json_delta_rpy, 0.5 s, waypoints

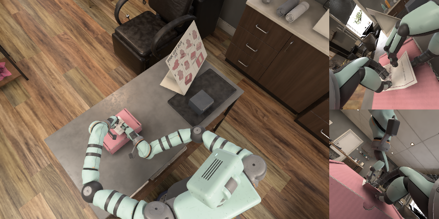R 568 224 109, 72 27 -64, 64 11 76, 21, tips 13 21 104, 18 54 105, 4 54 105. L 617 258 95, 5 -5 -100, -73 68 -7, 13, tips 12 -27 104, 18 -53 105, 4 -52 105. Base. Camera 67 247 1252, 41 -23 -89, -41 -91 4

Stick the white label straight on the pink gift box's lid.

{"right": {"position": {"x": -9.8, "y": -2.1, "z": -4.0}, "rotation": {"roll": -6.1, "pitch": 17.6, "yaw": -1.0}, "grip": 0.27, "thumb": {"thumb_x": -0.6, "thumb_y": 0.8, "thumb_z": 0.4}, "index": {"index_x": -0.1, "index_y": 0.0, "index_z": 0.0}, "middle": {"middle_x": -0.1, "middle_y": 0.3, "middle_z": 0.0}}, "left": {"position": {"x": 1.0, "y": 0.0, "z": -11.2}, "rotation": {"roll": -0.2, "pitch": 0.0, "yaw": 0.0}, "grip": 0.20, "thumb": {"thumb_x": 1.9, "thumb_y": 3.6, "thumb_z": 2.0}, "index": {"index_x": 0.0, "index_y": -0.2, "index_z": 0.1}, "middle": {"middle_x": 0.0, "middle_y": -0.2, "middle_z": 0.1}}, "base": {"forward": -0.1, "left": -0.1, "turn_left": 0.0}}
